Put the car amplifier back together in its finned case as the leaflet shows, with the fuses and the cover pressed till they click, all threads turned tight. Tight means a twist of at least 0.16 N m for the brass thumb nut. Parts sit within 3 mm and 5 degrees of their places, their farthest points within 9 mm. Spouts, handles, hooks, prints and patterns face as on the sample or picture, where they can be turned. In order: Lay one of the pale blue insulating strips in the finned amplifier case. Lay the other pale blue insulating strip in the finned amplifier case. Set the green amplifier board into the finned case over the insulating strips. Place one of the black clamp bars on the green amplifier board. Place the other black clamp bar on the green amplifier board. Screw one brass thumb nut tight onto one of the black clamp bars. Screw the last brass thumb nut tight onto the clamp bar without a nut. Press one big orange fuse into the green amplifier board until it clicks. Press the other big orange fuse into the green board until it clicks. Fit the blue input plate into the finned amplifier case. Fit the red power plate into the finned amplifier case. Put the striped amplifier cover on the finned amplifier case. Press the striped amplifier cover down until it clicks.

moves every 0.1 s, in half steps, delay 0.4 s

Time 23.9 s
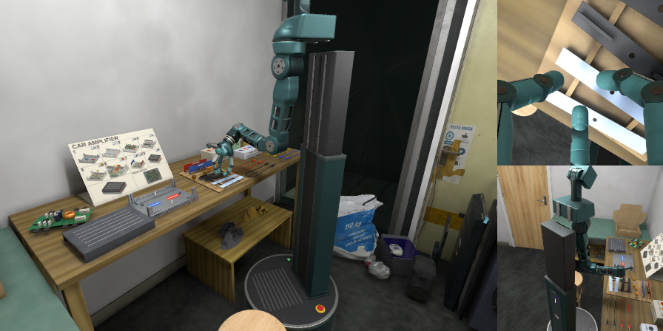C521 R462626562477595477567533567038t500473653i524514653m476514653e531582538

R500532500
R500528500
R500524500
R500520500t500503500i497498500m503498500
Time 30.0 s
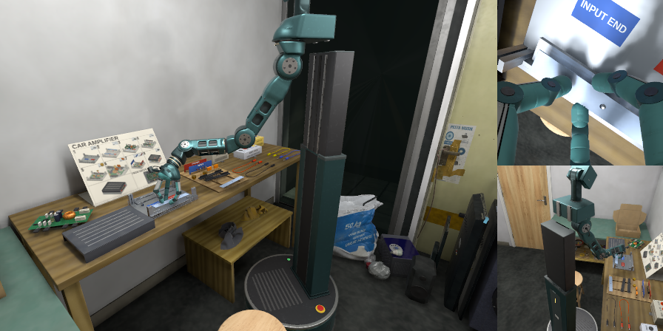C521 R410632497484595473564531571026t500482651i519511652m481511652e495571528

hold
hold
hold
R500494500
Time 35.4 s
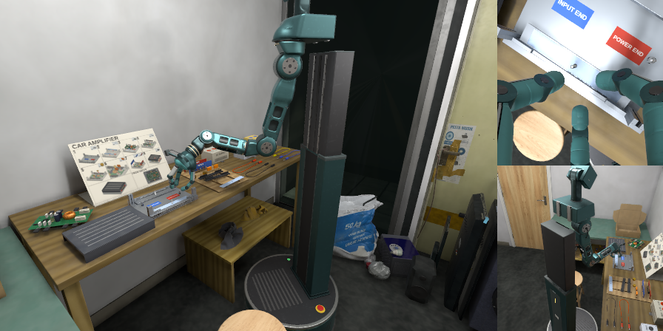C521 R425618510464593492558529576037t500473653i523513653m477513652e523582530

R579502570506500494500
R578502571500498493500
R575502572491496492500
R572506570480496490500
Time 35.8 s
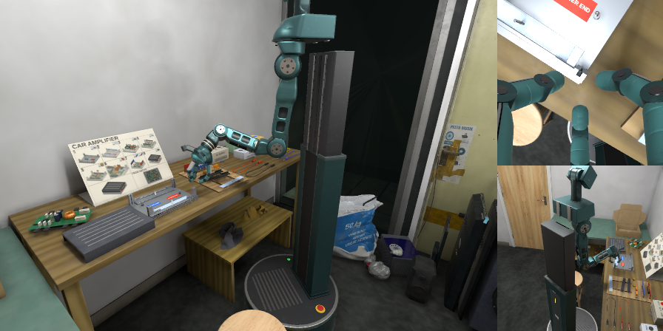C521 R440618524468595498559522578037t500473653i523513653m477513652e533583531

R569510568471496489500
R564518565471494489500
R556526558477494491500
R535536535487498494500
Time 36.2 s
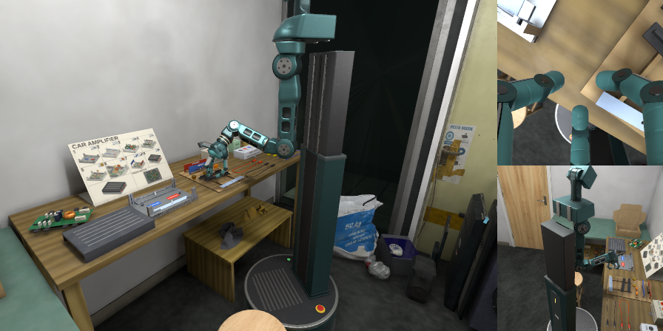C521 R457618539472596496559520578037t500473653i523513653m477513652e542583529

R515540514
R502526504
hold
hold
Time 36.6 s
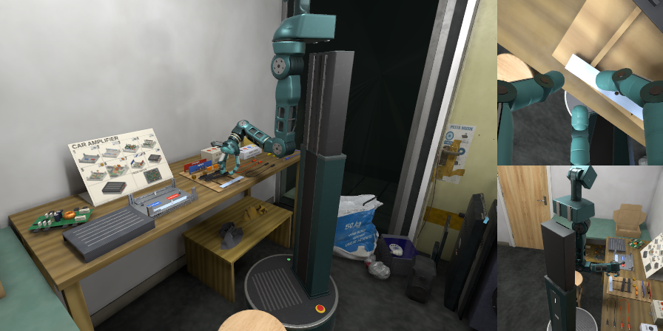C521 R472622552479595477558531575037t500473653i523513653m477513652e538583531

R500500500
R500502500
R500510500
R500518500498498499500
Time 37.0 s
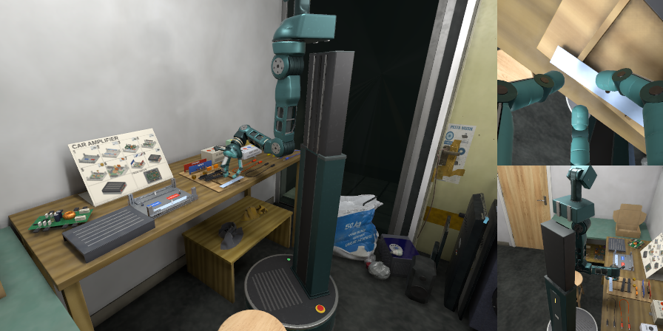C521 R473627554480595475558532575037t500473653i523513653m477513652e538583532

R500520500
R499520502
R499524502
R500526500
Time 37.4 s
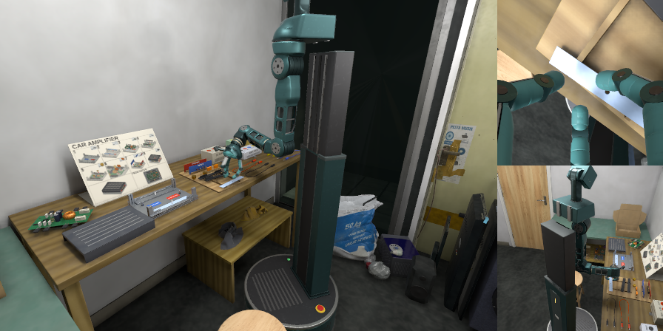C521 R473628554480595475558532575037t500473653i523513653m477513652e538583532

R500524500
R500520500t500503500i497498500m502499500
R500514500t500505500i495497500m504498500
R500510500t500505500
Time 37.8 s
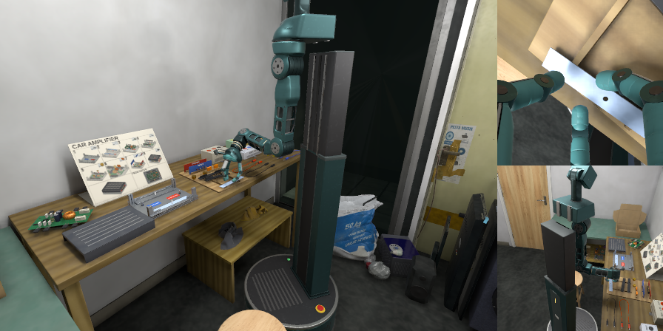C521 R473633554481595474558533575037t500473653i523513653m477513652e537583532

Rt500505500i496497500m504498500
Rt500501500i499499500m501500500
Rt500503498i495497498m505497498
Rt500503498i494497497
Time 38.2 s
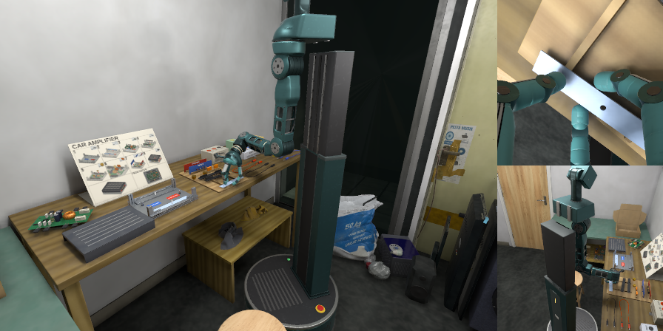C521 R473637554480595474558533575032t500476653i520512652m478512652e537583533

hold
hold
hold
R501484498
R501460498
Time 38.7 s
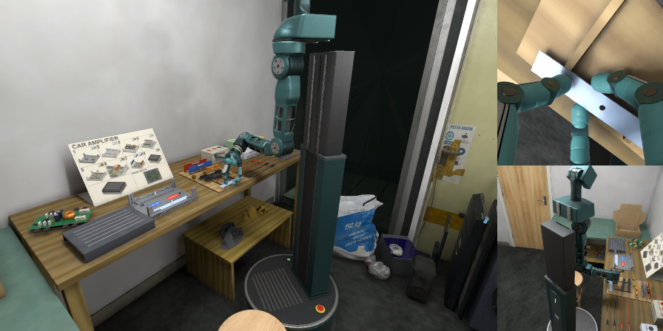C521 R473637555480595474557533575025t500482651i519511652m480512652e537583533

R497432498506502501500
R496412495511502502500
R493402493520502503500
R485400491526504504500
R475400487529504506500
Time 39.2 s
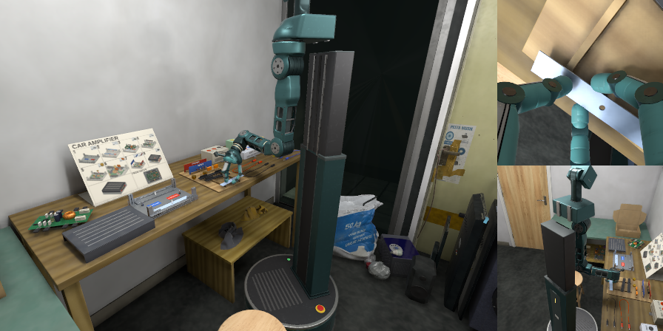C521 R473633554481595474558532575025t500482651i519511652m480512652e537583532

R466404484531504507500
R451414480524504507500
R439426474512502507500
R424444470503502507500
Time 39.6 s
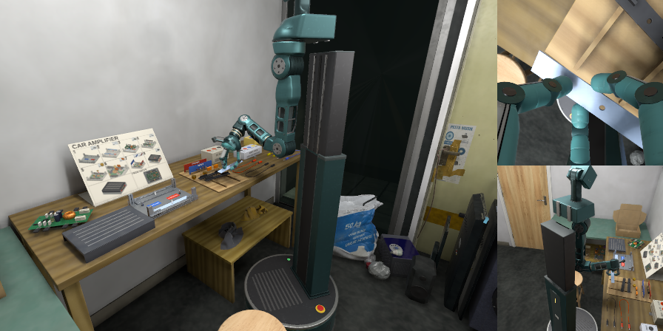C521 R471613554478597488559523578025t500482651i519511652m480512652e539583531

R412462467499500506500
R404482465496500507500
R404494462494500506500
R404500462494500506500
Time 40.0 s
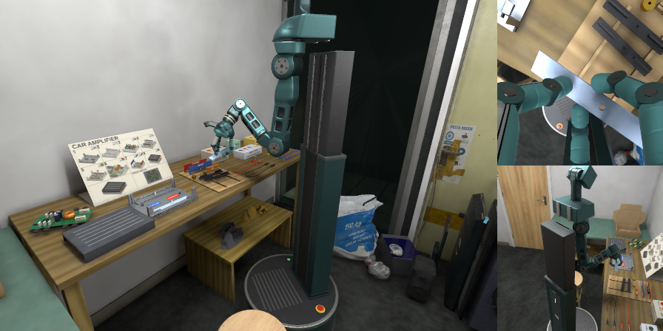C521 R459592549472596506560512579025t500482651i519511652m480512652e528582536

R404500462496500507500
R403502464494500506500
R403502464491500504500
R402502465482498496500
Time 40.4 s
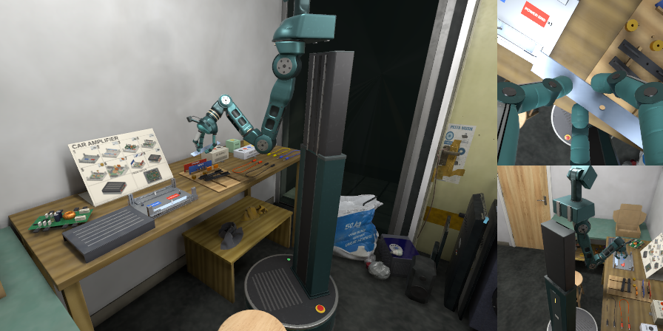C521 R441589542469595504560516578025t500482651i519511652m480512652e517580538

R402502465476496490500
R400502467472496488500
R402502468475496487500
R408504470483498490500
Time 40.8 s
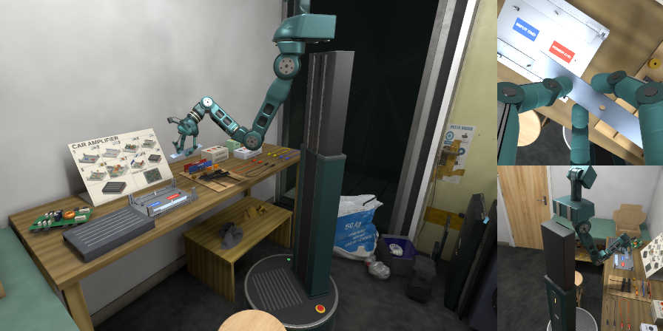C521 R420589533467594499560522577025t500482651i519511652m480512652e503575537

R417508470488498493500
R436512477493500496500
R457514486
R480512495499500502500
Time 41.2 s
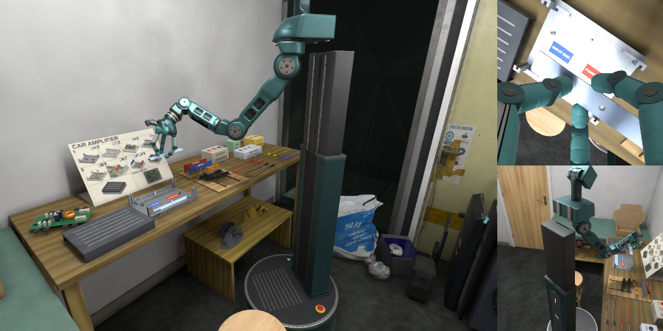C521 R398589524477595481560529574025t500482651i519511652m480512652e484562539

R494504501
hold
hold
hold
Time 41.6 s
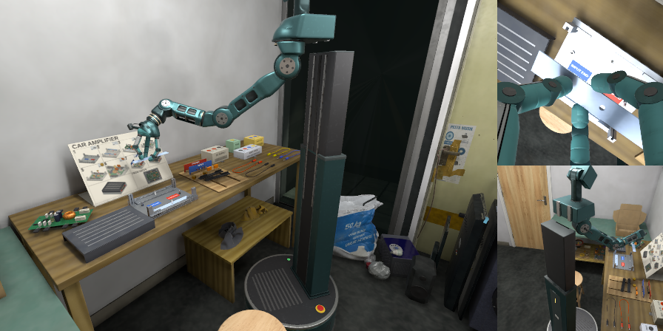C521 R384591518481595476561530573025t500482651i519511652m480512652e471549538

hold
R500504500
R500512500e497510501
R500524500e497524501
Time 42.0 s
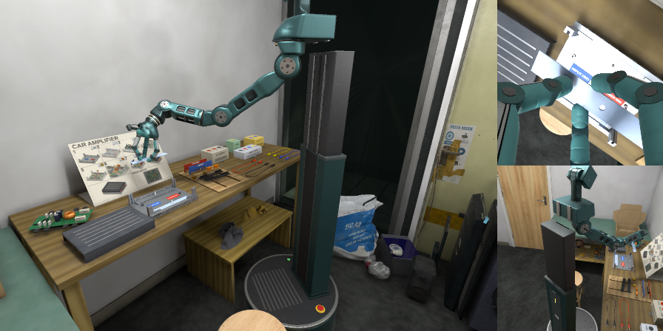C521 R383592519481595475561531573025t500482651i519511652m480512652e471548538

R500536500e499536502
R500546500e500540500
R500550500e500540500
R500544500e500538500
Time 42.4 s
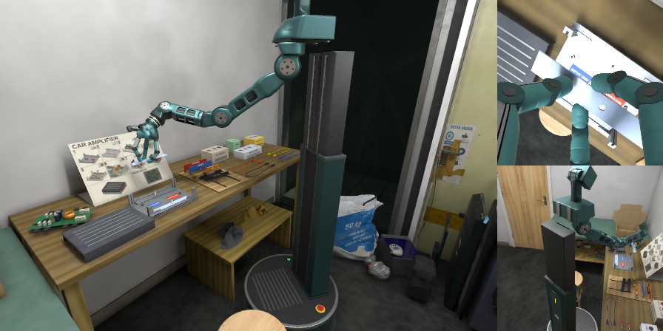C521 R383594519481595475561531573025t500482651i519511652m480512652e471549538

R500536500e500536500
R500532500e499536502
R500536500e500538500
R500538500e500538500
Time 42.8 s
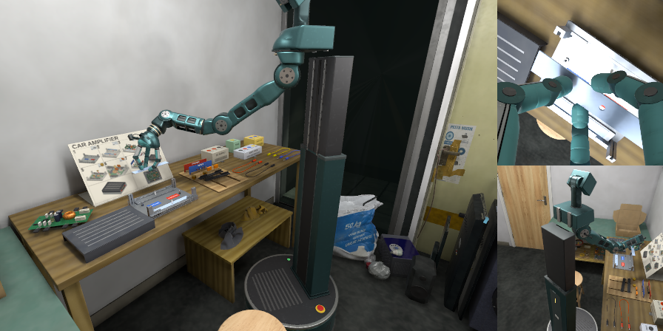C521 R383605519481595475561531573025t500482651i519511652m480512652e471560538

R500536500e500538500
R500536500e500538500
R500538500e500538500
R500536500e500538500
